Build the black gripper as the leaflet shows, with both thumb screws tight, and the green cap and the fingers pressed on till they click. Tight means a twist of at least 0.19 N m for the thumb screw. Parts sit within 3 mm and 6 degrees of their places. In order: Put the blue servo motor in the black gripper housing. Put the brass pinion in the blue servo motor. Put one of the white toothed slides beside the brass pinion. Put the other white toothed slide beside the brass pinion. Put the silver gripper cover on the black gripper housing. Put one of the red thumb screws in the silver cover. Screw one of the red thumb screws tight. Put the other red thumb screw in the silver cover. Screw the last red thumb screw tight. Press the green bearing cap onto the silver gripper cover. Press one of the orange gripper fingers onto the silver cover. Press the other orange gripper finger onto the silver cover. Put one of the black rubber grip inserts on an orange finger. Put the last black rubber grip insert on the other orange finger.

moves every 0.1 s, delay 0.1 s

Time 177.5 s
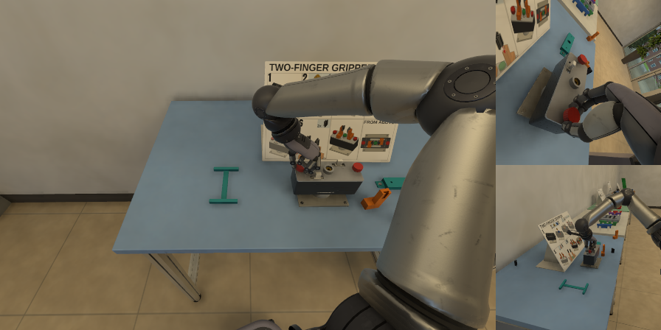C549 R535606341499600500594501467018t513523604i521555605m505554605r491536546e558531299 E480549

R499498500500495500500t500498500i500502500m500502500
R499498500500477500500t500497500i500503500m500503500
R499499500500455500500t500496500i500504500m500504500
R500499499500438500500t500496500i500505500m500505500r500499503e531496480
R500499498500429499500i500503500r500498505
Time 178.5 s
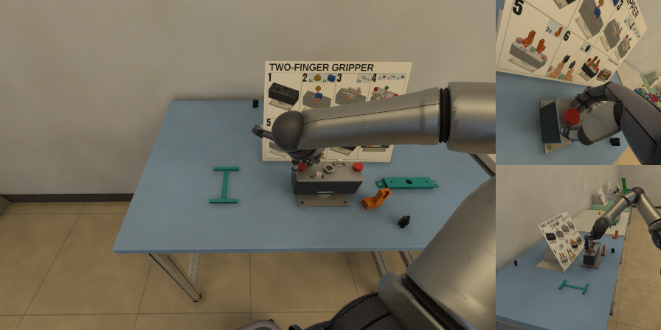C549 R535606342499600500564501577031t512518604i521561606m505561605r491533554e580533283 E480549

R498500499500460500500r500500501e554581489
R498500500500459500500i499500500
R499500500500456500500
R500500500501452500500e524607484
R500500499501444500500e514585479
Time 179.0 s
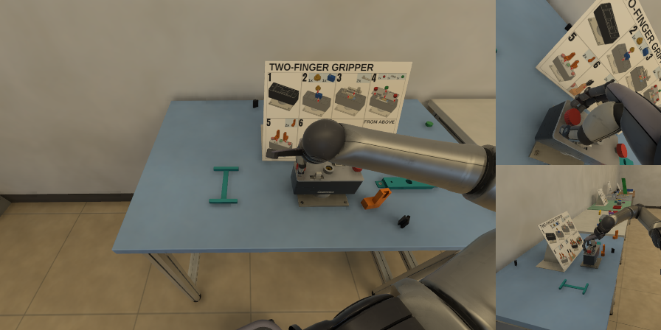C549 R534605342499600499510501599031t512518604i520561606m505561605r491533555e598569279 E480549

R502501499501437499500e508552478
R503500499501431499500
R502499500501428500500
R500498501501426501500
R499498501501425501500
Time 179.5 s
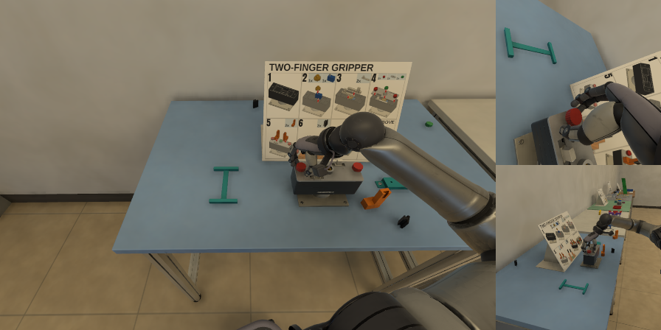C549 R535606341501600498438502578031t512518604i520561606m505561605r491533555e600582273 E480549

R499498501501425502500
R499498501501426502500
R499498501501426502500
R498497501501426502500
R497498500500425502500
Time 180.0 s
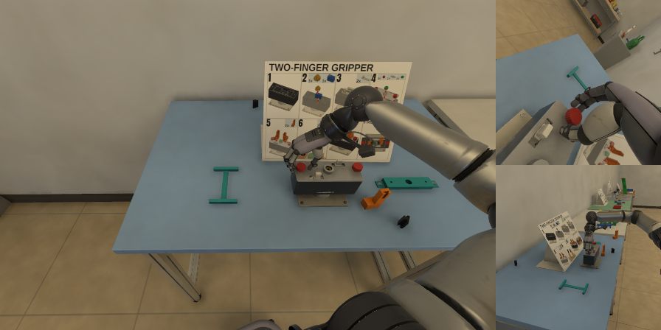C549 R536606341502600499402502479031t512518604i520561606m505561605r491533555e591559287 E480549

R496498500500425502500e451475544
R497499499500425501500
R497499499499429501500t500504500i500495500m501496500
R498499499499448501500t500505500i500494500m501495500
Ri500494500
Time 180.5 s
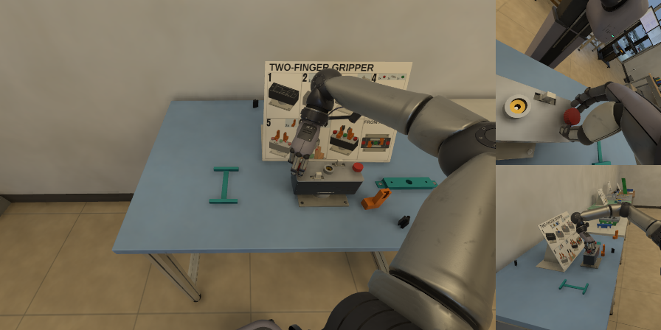C549 R535606341500600501457501410030t512518604i520561606m505561605r491533555e577551300 E480549

Rt500504500i500494500m500495500
Rt500499500i500494500m500495500
Rt500499500i500499499m500495500
R499499499501504499500t500501500i500497499m500499500
R499500500501523499500t501507499i500496499m500499499r500500499
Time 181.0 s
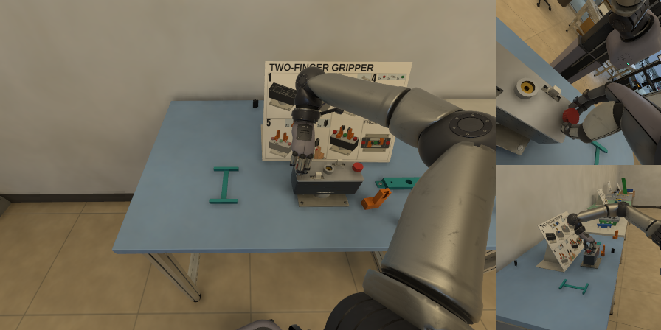C549 R535606341499600499481499402021t513520605i520554606m506553606r491533555e572551303 E480549

R500500500501545500500t501511498i499493499m499496498r500500498
R500499499500562500500t501509498i499493498
R500499499500571500500r500500497
R499499499499574501500t502509498i499492498m500495498e548526460
R499499499499574501500t503510498i499492498r500500498
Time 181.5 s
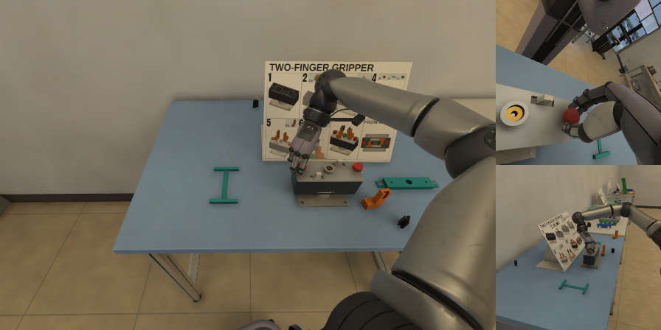C549 R535606342501600501432501427018t511523604i520554606m505554605r491533553e582553296 E480549

R499499499500574501500m500494498r500500498
R499500499500574501500t503511497r500500498
R498500499500574501500r500500498
R498499499501575502500e517559468
R498499499501575501500t504510497r500501498
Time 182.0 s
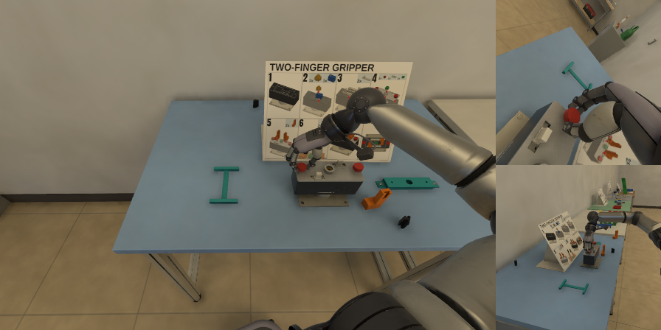C549 R535606342501600499404502528018t511523604i521553606m505554605r491533550e599575277 E480549

R499499499501575501500
R499499499501575500500
R499499498501575500500
R499499498502575500500t505511498m500495498r500501499
R499499498502575500500
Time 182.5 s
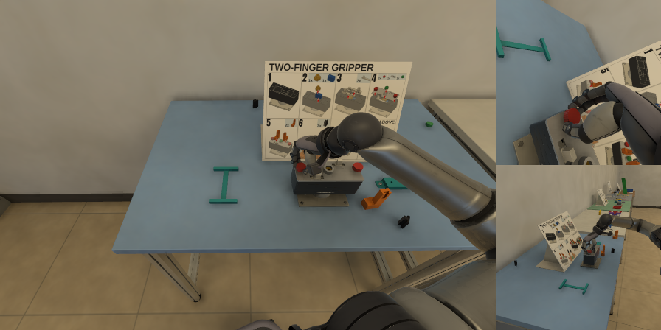C549 R535606342500600498463502593018t511523604i521553606m505554605r491534548e600579274 E480549

R498499498502575499500
R498499499501575499500i498491497r500501499
R498499499501575498500
R498499499501575498500e444443540
R498499499500575498500e439444533
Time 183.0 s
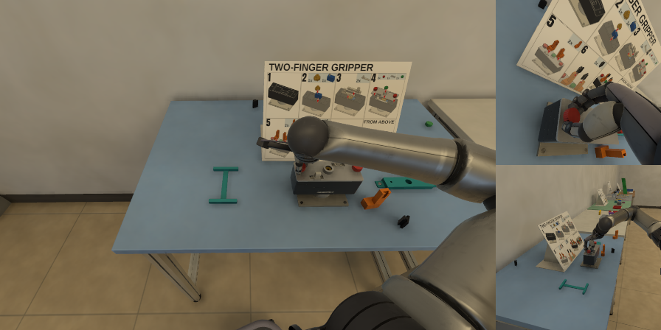C549 R535606342498600499567502574018t512523605i521553606m505554605r491536547e585552292 E480549

R498499499500575498500e434443524
R498499499500575498500e431446516
R498498499500571498500e434454509
R498498499501553498500
R498498500501531499500
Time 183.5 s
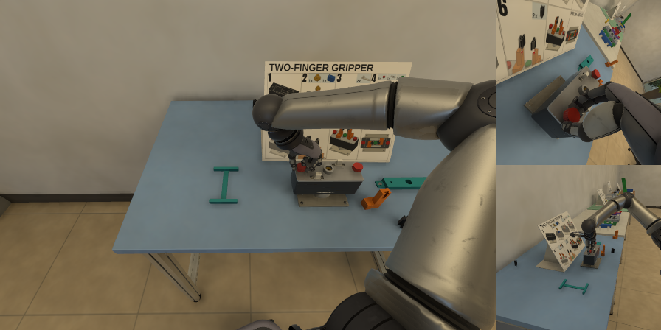C549 R535606341499600499599501485018t513523605i521554606m505553605r491536547e561533299 E480549

hold
hold
hold
hold
Rt502508498i498493498m500496499e495495498
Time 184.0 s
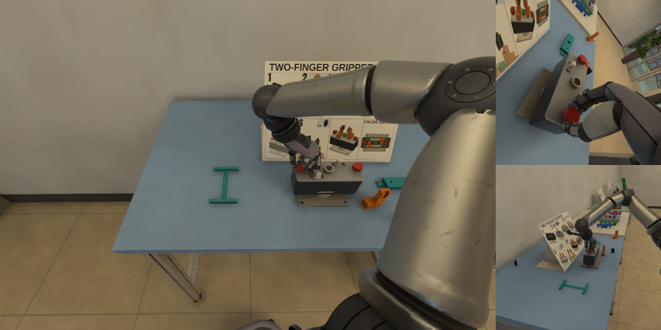C549 R535606341500600500594500467018t513523605i521554606m505554605r491536547e559532299 E480549

R498499500500499500500t501503499i499497499m500499499
Rt500499500i500501500m500501500e492492497
R498499500500495500500t500498500i500502500m500502500
R499499500500477500500t500496500i500503500m500503500
R500499499500455500500t500495500i500503500m500504500
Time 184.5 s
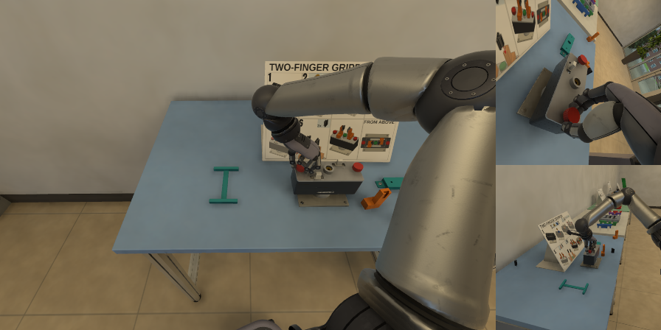C549 R535606342500600500595500468021t513522605i521556606m505556605r491536547e557530298 E480549

R500499499500438500500i500506499m500506499r500499504e531496479
R500499498500429500500i500504500m500505500
R499499499500427499500m500502500r500500505e552510472
R498499499501428499500r500499505
R497499499501437499500i500499499
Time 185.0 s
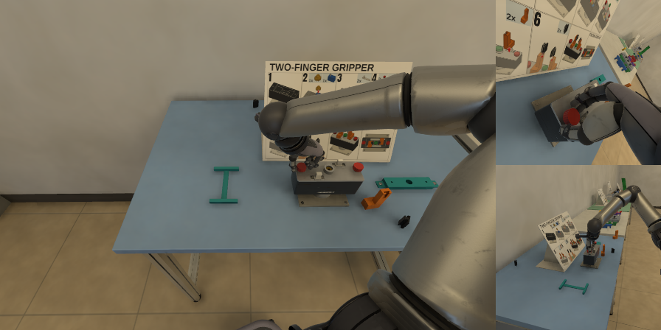C549 R536606342499600499586501550032t512517605i520562606m505562605r491535551e573530288 E480549

R497499498501448500500r500499503e548527474
R497499498500456500500e552550482
R498499499500460500500
R498500500500459500500
R499500500501456500500
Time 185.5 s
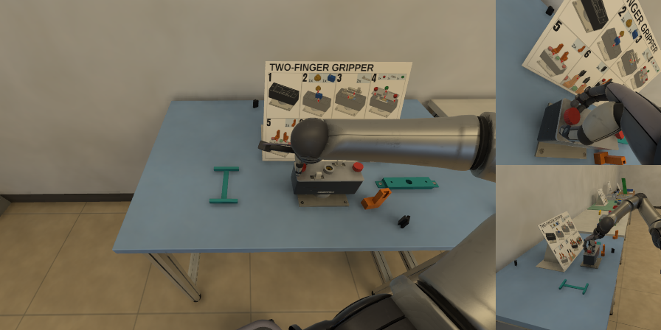C549 R535606341499600499534501594031t513517605i520561605m505561605r491534555e593551281 E480549

R500500500501452500500e525607483
R500500499501444500500
R502501500500437499500e508549479
R503500500501431499500
R502499500501427500500
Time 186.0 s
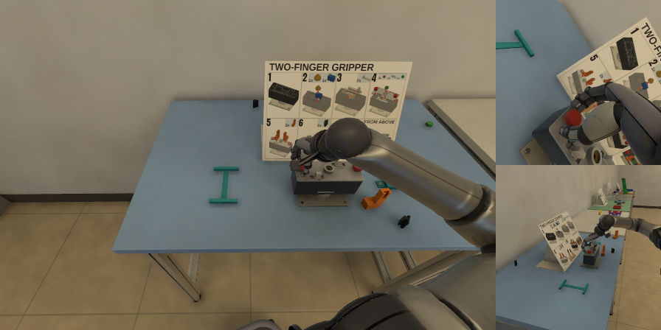C549 R534606341500600498463501593031t513517605i520561605m505561605r491534555e600582274 E480549

R500498500502426501500
R499498501502425501500
R499498501501426502500
R499498501501426502500
R498498501500426502500
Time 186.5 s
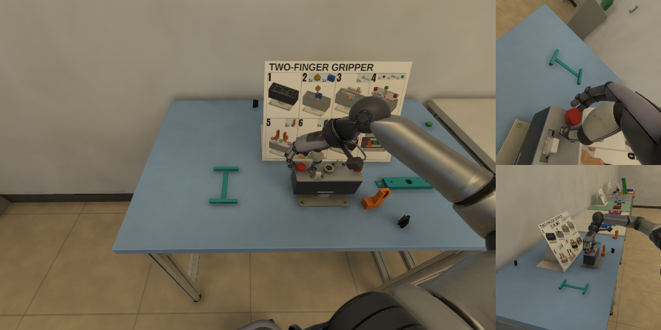C549 R535606341501600499402502518031t513517605i520561605m505561605r491534555e597568280 E480549

R497498501501426502500
R497498500500425502500
R496498500500425502500
R497498499500425501500e452483539
R497499499500429501500t500505500i500497500m500496500
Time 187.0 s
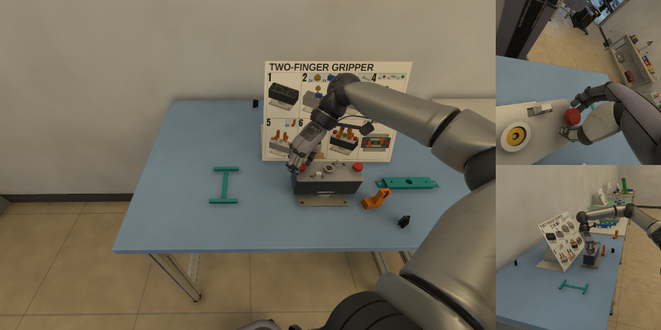C549 R535606341501600500425501434031t513517605i520561605m505561605r491534555e584553294 E480549

R498499499500448501500i500496500m500495500
Rt500505500m500495500
Rt500505500i500496500m500495500
Rt500500499i500496500m500495500
R499499499500500499500t500499500m500495500
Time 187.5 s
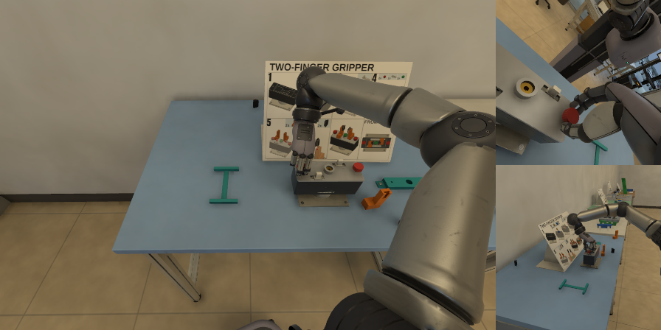C549 R535606341499600500481500402021t513522605i520556605m505555605r491534555e572550302 E480549

R499499499500504499500i499496501m500500499
R499500499500523499500t500505499i499500500m500499499
R500500500500545500500t501510498i499498499m500497498r500500499
R500500500500562500500t501512497i499497498m500495498r500500498
R500499499500571500500t501508499m500496499
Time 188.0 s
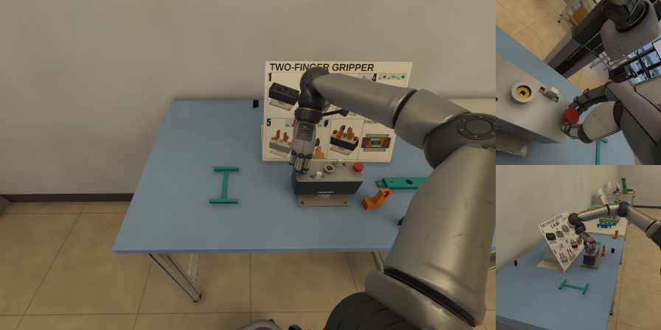C549 R535606342500600500463500407020t512522604i520555605m505554605r491534555e575551301 E480549

R499499499500573500500m500495499r500500498e549526459
R499499498500574501500t502508498i499495499m500494498r500500498
R499499498500574501500t502510498r500500498
R498499498500574502500t503510497m500493497r500500498
R498499499500574502500r500500498e527565461
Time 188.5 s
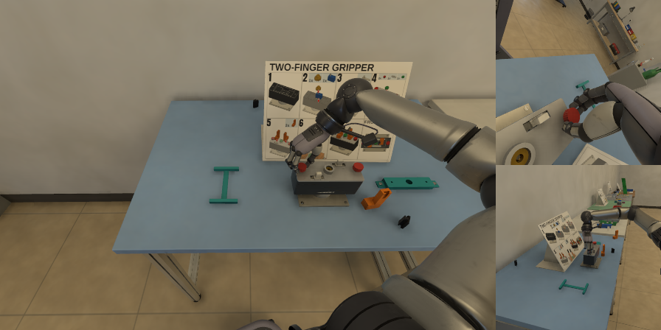C549 R536606341502600500401502488018t511524604i520555605m505554605r491534551e596565282 E480549

R498499499501575502500i499494498r500501498
R498499499501575501500r500501498
R498499499501576500500
R499499499501575500500i500496499r500501498
R499498499501575500500
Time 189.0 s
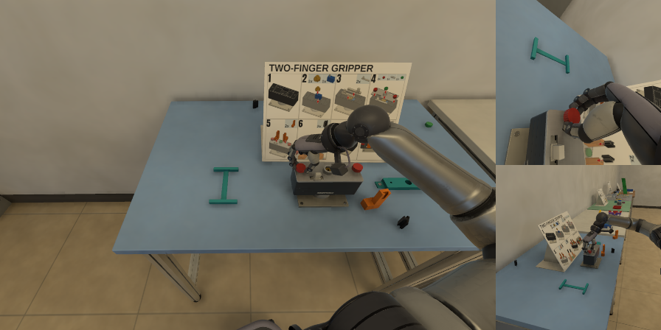C549 R535607342501600498437502578018t511523604i520554605m505554605r491535549e600581273 E480549

R499498499502575500500
R498498499502575500500e483447533
R498499499502575499500
R498499499502575499500
R498498499501575498500
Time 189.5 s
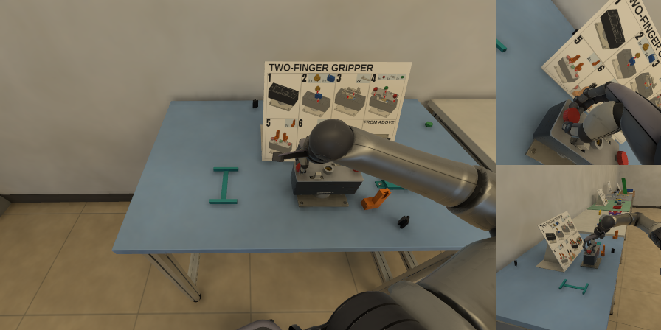C549 R535606341499600498523502597018t512524604i520555605m506554605r491536547e596567282 E480549

R498498499501575498500e445444540
R498499499501574498500e439444533
R498499499500574498500e435444524
R498498499500575498500t504510498e431446516
R498498500500572498500e434454509
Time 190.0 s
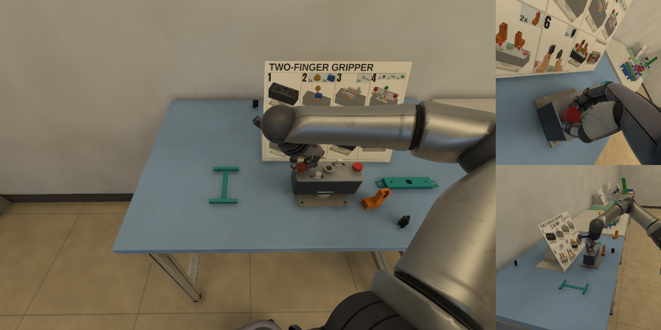C549 R535606341499600499597502523018t513524604i521555605m506554605r491536547e570539298 E480549

R498498500501553498500
hold
R499498500
R499498500500504500500t501510497i498494498
hold
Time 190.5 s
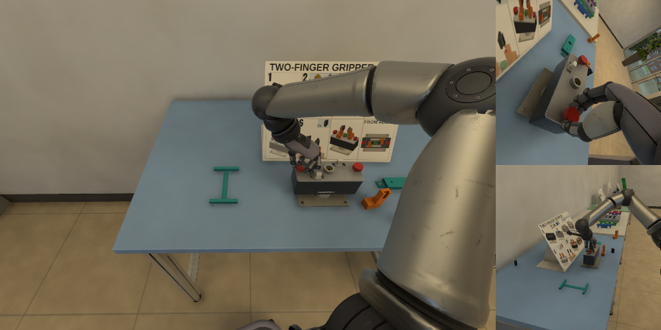C549 R535606341500600500595500468018t514524604i521555605m506554605r491536547e559532299 E480549

hold
hold
Rt501507498i500496499m499495498e496495498
Rt500503500i500499500m500498500
R499498500501499500500t500499500i500501500m500501500e492492496
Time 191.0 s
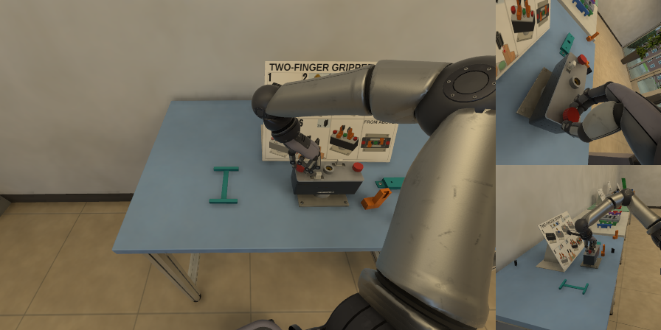C549 R535606341500600500594500467019t513524604i520556605m505554605r491536547e558531299 E480549

R499499500500495500500t500498500i500502500m501502500e493492495
R499499500500477500500t500497500i500503500m500503500e501490490
R500499499500455500500t500496500i500504500m500504500
R500499499500438500500i500503500e532496480
R500499499501430500500i500501500m500502499e545502476
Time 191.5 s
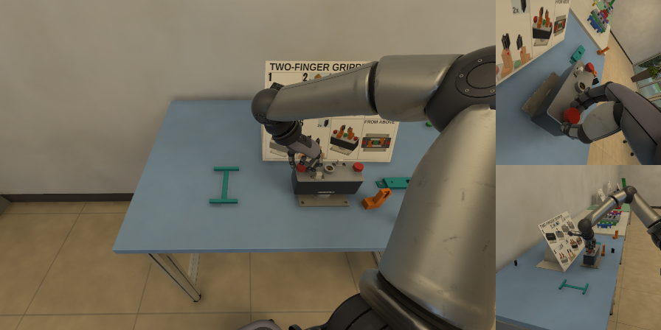C549 R535606342499600500600501503027t513520604i520560605m505559605r491536547e560527294 E480549

R499499499501427500500t500498500m500502500r500499504
R498499499501428500500i500501500r500498505e557517468
R497499498501437499500i500501500r500498506
R497499498501448499500r500499504e548529475
R497499499500456499500r500500503e551550483
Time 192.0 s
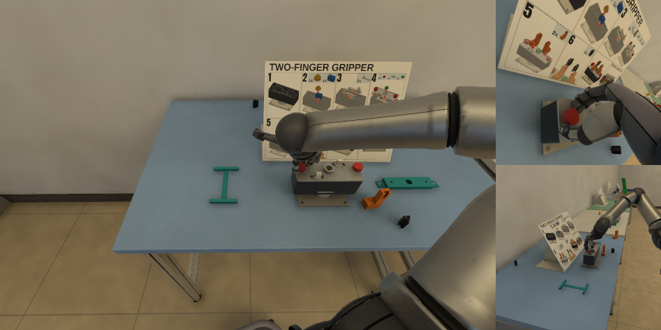C549 R535606342499600500564501577030t513518604i520561605m505561605r491534553e577531285 E480549

R498500499500460500500t499500500e554581489
R498500500500458500500
R499500500501456500500
R500500500501452500500e525606483
R500500499500445500500r500500501e513582480
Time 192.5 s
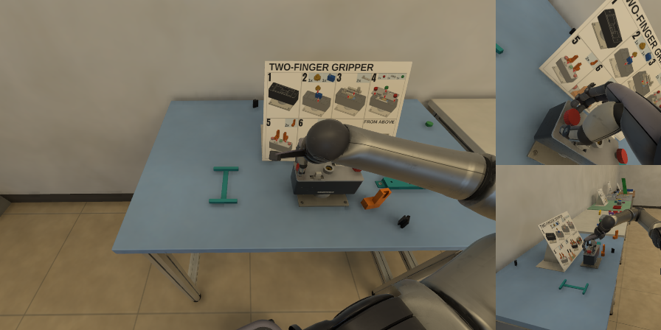C549 R534605341499600500510501599031t512518604i520561605m505561605r491534555e596561280 E480549

R502501499500437499500e509551477
R503500500501431500500
R502500500502427500500
R500499501502426501500
R499498501501425501500
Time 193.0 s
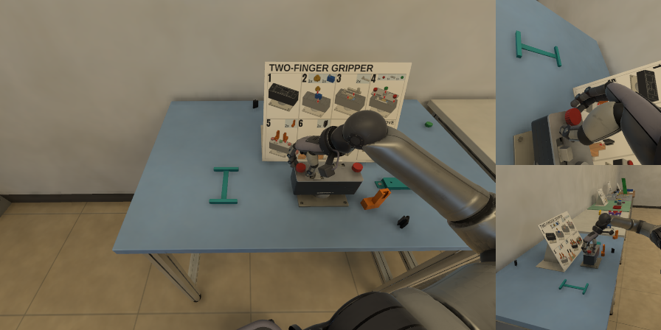C549 R535607341501600499423502564031t512518604i520561605m505561605r491534556e600581274 E480549

R499498501501426501500
R499497501501426502500e478441536
R499497501501426502500
R497497501500425502500
R496498500500425502500
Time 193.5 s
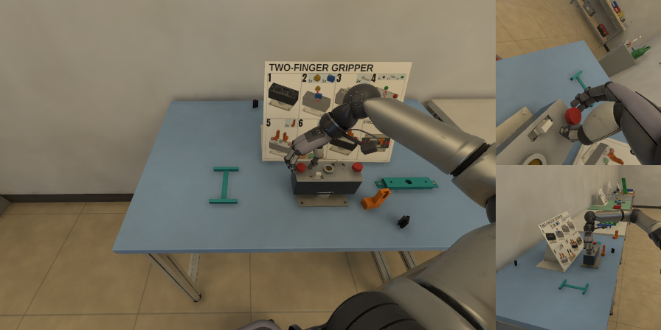C549 R536606341502600500402501479031t512518604i520561605m505561605r491534556e595564284 E480549

R496499500500425502500
R497499499500425501500
R498499499500429501500t500504500i500496500m500495500
R498499499499448501500t500505500i500495500
Rm500495500
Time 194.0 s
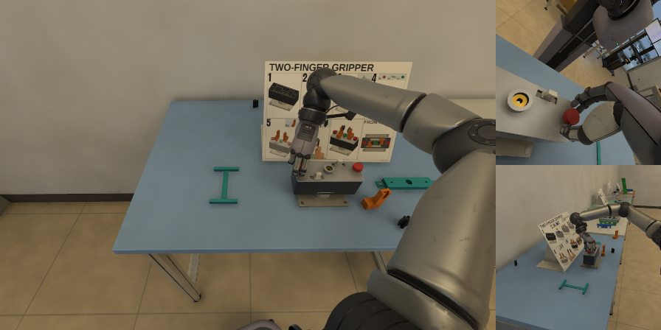C549 R535606341500600500471500404025t512520604i520558605m505557605r491534556e574551302 E480549

R499499499t500504500i500495500m500494500
Rt500499500i500495500m500495500
Rt500499500i500495500m500499500
R499499499501504499500t500503500i500499500m500498499
R499499500501523499500t501509498i499499499m500497498r500500498
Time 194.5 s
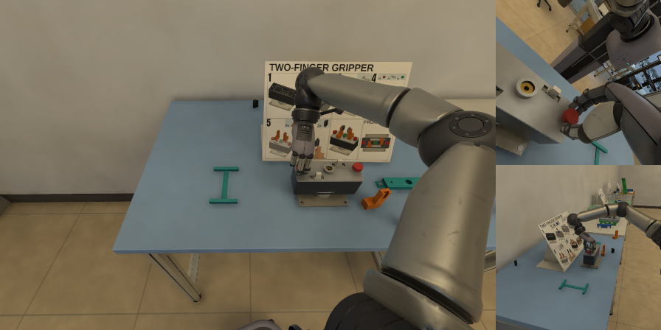C549 R535606341499600499481499402021t513520605i520554606m505554606r491534556e572551303 E480549

R500499500501545500500t501513497i499497499m500495498
R500499499500563500500t501509498r500500497
R500499499500571501500i499495499
R499499499499573501500t501508498m500494498r500500498e549526458
R499499499499574501500t502510498r500500498
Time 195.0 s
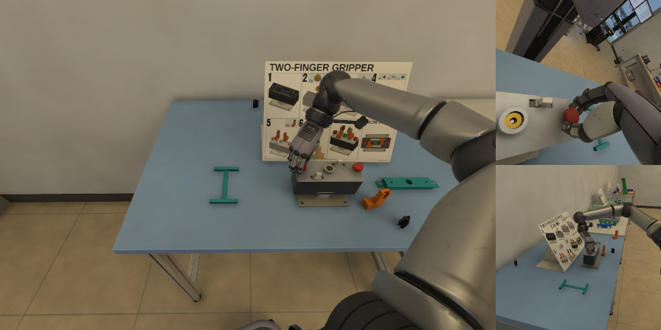C549 R535606342501600501425501434019t512523604i520554606m506554606r491534553e582553296 E480549

R499499498499574501500t502511497i499494498m499493497r500500498
R498500498500574501500t503512497r500500498
R498500498500574501500t503511497m499492497r500501498
R498499499501575501500r500501498e517558468
R498499499501575501500r500501498
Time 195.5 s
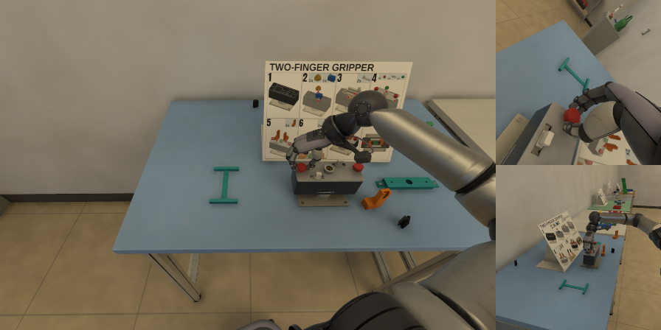C549 R535606341501600499407501537018t511524604i520554605m505554605r491535549e599576276 E480549

R499499499501575501500
R499498499501575500500
R499498499501575500500t505511497r500501498
R499498499502575500500
R498499499502575500500
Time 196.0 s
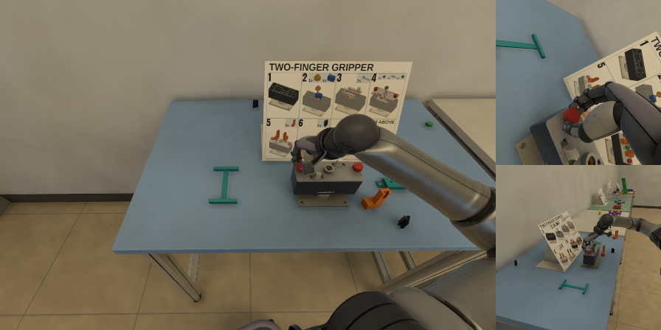C549 R535606341500600498472502596018t512524604i520554605m505554605r491536547e600579274 E480549

R498499499502575499500
R498499499501575499500
R499498499501575498500
R498499499501575498500e444443540
R498499499500575498500e438443533
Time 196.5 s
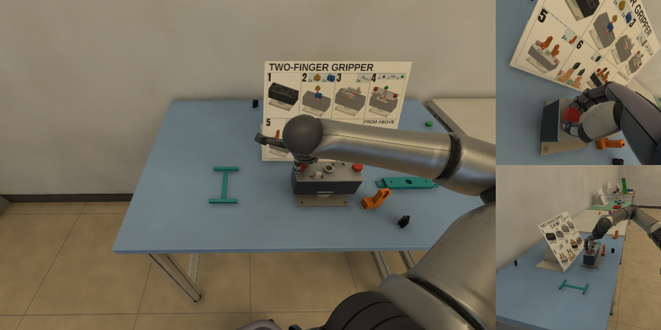C549 R535606341498600499567502574018t513524604i520554605m505554605r491536546e589557289 E480549

R498499499500575498500e434443524
R498498499500575498500e431446516
R498498499500571498500t501511497i499493498e434454509
R498498500501553498500
hold
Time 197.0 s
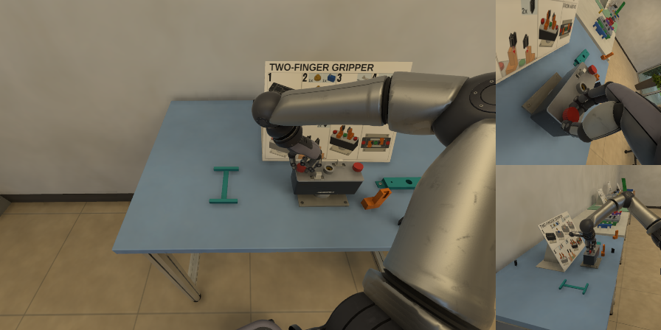C549 R535606341499600499597500478018t514524604i520555605m505553605r491536546e561533299 E480549

R499498500
hold
R499498500500501500500t500507499i499494499m501495499
hold
Rt501508498
Rt501507498i499496498m500496498
Rt500502499i500499499m500498499e496496498
